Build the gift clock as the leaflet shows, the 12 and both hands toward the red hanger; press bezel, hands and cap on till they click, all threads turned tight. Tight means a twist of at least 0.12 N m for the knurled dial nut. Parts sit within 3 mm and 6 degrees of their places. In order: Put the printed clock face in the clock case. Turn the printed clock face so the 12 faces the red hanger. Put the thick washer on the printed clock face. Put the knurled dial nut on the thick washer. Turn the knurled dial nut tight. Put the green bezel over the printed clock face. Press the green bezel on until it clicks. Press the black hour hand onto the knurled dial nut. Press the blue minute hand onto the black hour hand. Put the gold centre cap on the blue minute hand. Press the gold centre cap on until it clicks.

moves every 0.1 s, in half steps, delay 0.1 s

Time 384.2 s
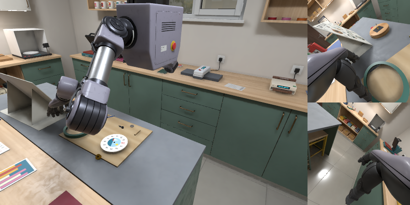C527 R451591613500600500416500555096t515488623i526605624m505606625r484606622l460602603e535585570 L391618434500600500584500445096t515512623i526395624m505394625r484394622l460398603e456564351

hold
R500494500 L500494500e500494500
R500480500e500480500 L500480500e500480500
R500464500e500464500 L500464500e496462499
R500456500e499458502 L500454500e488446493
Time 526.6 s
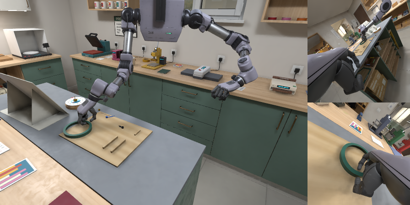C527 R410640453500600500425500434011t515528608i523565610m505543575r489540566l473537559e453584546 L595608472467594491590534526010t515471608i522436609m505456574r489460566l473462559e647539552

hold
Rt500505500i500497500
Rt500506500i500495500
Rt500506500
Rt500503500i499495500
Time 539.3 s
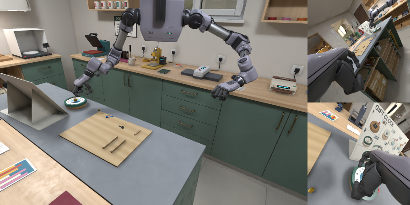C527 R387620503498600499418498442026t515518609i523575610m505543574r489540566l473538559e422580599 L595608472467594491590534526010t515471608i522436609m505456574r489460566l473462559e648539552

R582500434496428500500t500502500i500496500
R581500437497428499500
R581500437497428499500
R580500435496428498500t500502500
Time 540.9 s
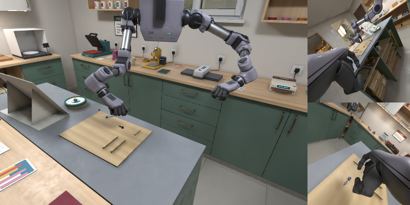C527 R458625446510599497593489466012t516527609i523565610m505544575r489540566l473538560e451575529 L595608472467594491590534526010t515471608i522436609m505456574r489460566l473462559e648539552

R513536487
R506518491
hold
R500502500
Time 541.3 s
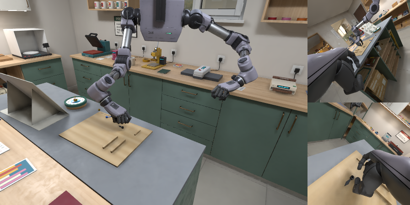C527 R460634443510599497594490468012t516527609i523565610m505544575r489540566l473538560e452571525 L595608472467594491590534526010t515471608i522436609m505456574r489460566l473462559e647539552

hold
R500500500
hold
hold
R501514502
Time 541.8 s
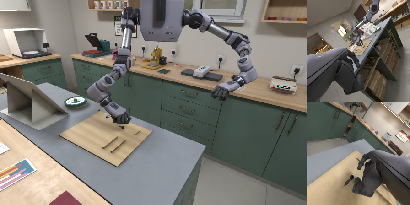C527 R460634443510599497594490468012t516527609i523565610m505544575r489540566l473538560e452571525 L595608472467594491590534526010t515471608i522436609m505456574r489460566l473462559e647539552

R502526503
R504528502
R501522502
R500516500
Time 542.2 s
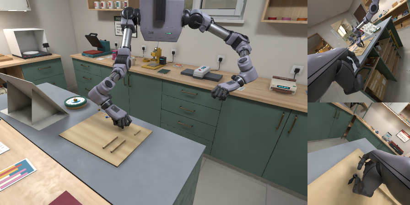C527 R461639444510599497594490467012t516527609i523565610m505544575r489540566l473538560e452571524 L595608472467594491590534526010t515471608i522436609m505456574r489460566l473462559e647539552

R500510500
hold
R500502500
hold
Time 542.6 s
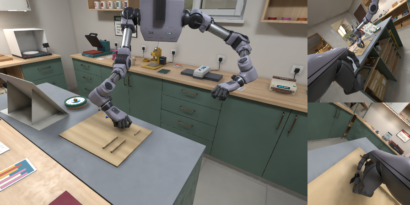C527 R461641444510599497594490468012t516527608i523565610m505544575r489540566l473538560e452570523 L595608472467594491590534526010t515471608i522436609m505456574r489460566l473462559e647539552

hold
Rt500503500i500498500
Rt500506500i500495500
hold
Ri500495500
Ri500495500
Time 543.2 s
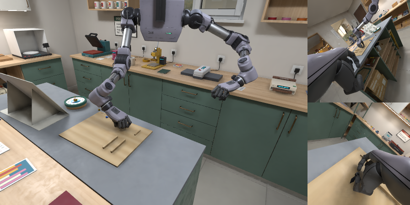C527 R461641444510599497594490468007t516531608i522562610m505544575r489540566l473538560e452570523 L595608472467594491590534526010t515471608i522436609m505456574r489460566l473462559e647539552

Ri500495500
Rt500502500
Rt500503500i500499500
Rt500503498i499496497m500500499r500500499l500500499
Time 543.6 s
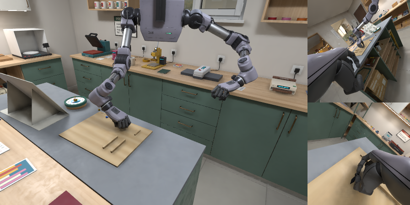C527 R461641444510599497594490468002t516534609i522557610m505544575r489540566l473538560e452570523 L595608472467594491590534526010t515471608i522436609m505456574r489460566l473462559e647539552

Rm500500498r500500498l500500498
Rt501503498i500494497m500500497
Rt501504498r500500498l500500498
Rt501505498m500500498r500501498
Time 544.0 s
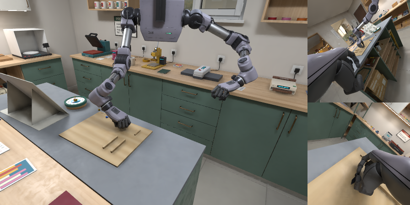C527 R461641444510599497594490468001t515534608i522556609m505544573r489540565l473538558e452570523 L595608472467594491590534526010t515471608i522436609m505456574r489460566l473462559e647539552

R500494500t501506498i500494498m500500498r500501498l500501498
R500486500t501507497i500494497m500500497r500501498
R500466500t501508497i499493496r500500498l500501498
R498444501t501509496i499492495m500500498r500500498l500500498
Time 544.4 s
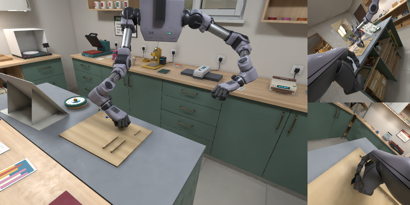C527 R461639444510599497594490468001t515534608i522555610m505544570r489541562l473538556e452570524 L595608472467594491590534526010t515471608i522436609m505456574r489460566l473462559e647539552

R487428510500502500500i499491495m500500498r500500498l500500498
R470420520t502510496m500500497r500501497l500501498
R440446543502504499500t502511495i499490494m500500497l500501498
R413476562502508499500t502510495m500500497r500501497l500501498
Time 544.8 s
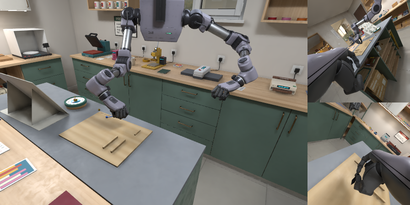C527 R457624446509599496594490467000t515534608i522555610m505544567r488541560l473539554e451575529 L595608472467594491590534526010t515471608i522436609m505456574r489460566l473462559e647539552

R399494573502510499500t501509496i499491495m500501498l500501498
R397502574502508499500m500501498r500501498
R397504574499508498500t501508496i499492495
R396504575499508498500t502507497
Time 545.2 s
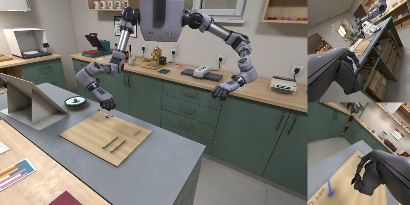C527 R437621461509600496591490461001t515534609i522555610m505545564r488542557l472540551e434580545 L595608472467594491590534526010t515471608i522436609m505456574r489460566l473462559e648539552

R396504572502510499500i500493496m500500499
R396502572502510499500
R401502572500508500500t501506497
R397502574500508500500
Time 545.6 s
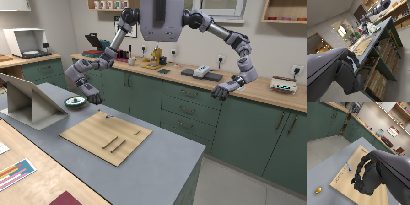C527 R415622477509599495588490454001t515534609i522555610m505545563r488543556l472540551e413576564 L595608472467594491590534526010t515471608i522436609m505456574r489460566l473462559e648539552

R399502573500510500500
R398502571500510500500i500494496
R397504574500508500500
R401502569500508500500
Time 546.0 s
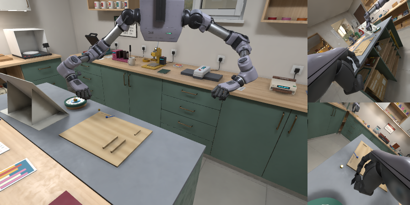C527 R395622491508599495585490449001t515534609i522555610m505545563r488543556l472540551e394562580 L595608472467594491590534526010t515471608i522436609m505456574r489460566l473462559e648539552

R415502561500508500500
R430502550500506500500t502508497i500493496
R450502537502504499500
R466500525
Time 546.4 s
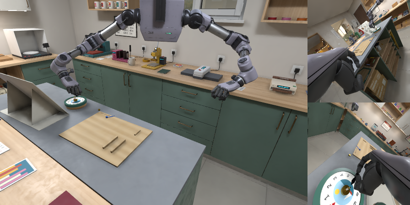C527 R374623507508599494582490444001t515534609i522555610m505545563r488543556l472540551e385549586 L595608472467594491590534526010t515471608i522436609m505456574r489460566l473462559e647539552

R482500513500502500500
R493500504
hold
hold
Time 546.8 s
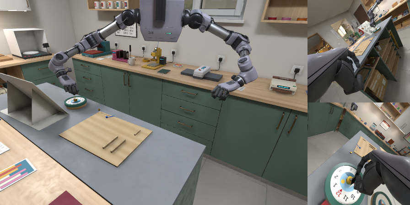C527 R369622510509599494581489442001t515534609i522555610m505545563r488543556l472540551e384547587 L595608472467594491590534526010t515471608i522436609m505456574r489460566l473462559e647539552

hold
Rt502507497
hold
hold
R500508500506510494500i500494497
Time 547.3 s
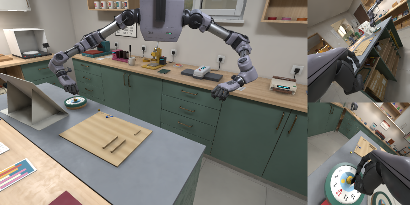C527 R369622510508599494581490442001t515534609i522555610m505545563r488543556l472540551e384547587 L595608472467594491590534526010t515471608i522436609m505456574r489460566l473462559e647539552

R498514501511520487500
R500518500508514490500
R499518498t502506497
R500516500500502500500
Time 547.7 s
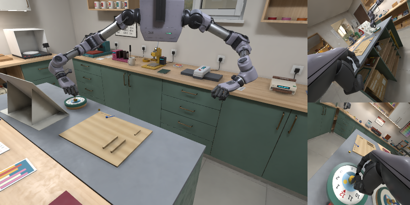C527 R369626511514599498575488434001t515534609i522555610m505545563r488543556l472540551e386550585 L595608472467594491590534526010t515471608i522436609m505456574r489460566l473462559e647539552

R500510500
R500506500
R500502500
hold
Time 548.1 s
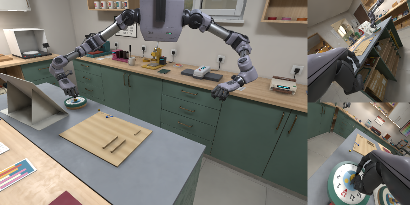C527 R369628511514599498574488434001t516534609i522555610m505545563r488543556l472540551e387552584 L595608472467594491590534526010t515471608i522436609m505456574r489460566l473462559e647539552

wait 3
R498500501
R498502501
R500506500
R500508500
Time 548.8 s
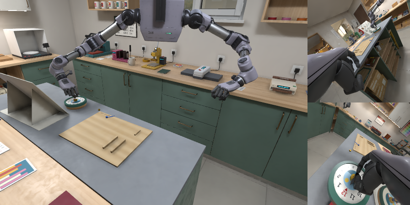C527 R368628511514599498574488434001t516534609i522555610m505545563r488543556l472540551e387552584 L595608472467594491590534526010t515471608i522436609m505456574r489460566l473462559e647539552

R500508500
R500506500
R500506500
R500506500
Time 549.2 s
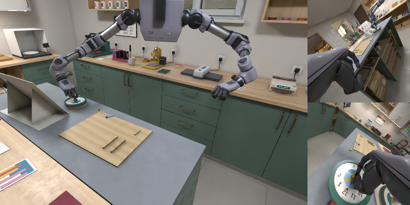C527 R369629511514599498574488434001t516534609i522555610m505545563r488543556l472540551e388553583 L595608472467594491590534526010t515471608i522436609m505456574r489460566l473462559e647539552

hold
hold
hold
Rt501506498
hold
